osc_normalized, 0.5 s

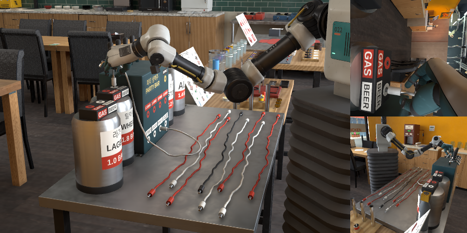R 602 -514 313, 1 -74 -67, 99 -7 10, 9, tips 14 30 124, 16 64 126, 7 44 72, -10 41 65, -22 39 59. Base. Camera 1061 944 630, -41 -86 -30, -90 43 0

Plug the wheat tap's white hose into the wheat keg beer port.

[0.005, -0.016, -0.004, 0.000, 0.000, 0.000, 0.97, -0.001, 0.037, 0.000, 0.000, -0.037, 0.000, 0.000, 0.000, 0.000, 0.001, -0.011, 0.008, 0.000, 0.000, 0.000, 0.000, 0.000, 0.000]
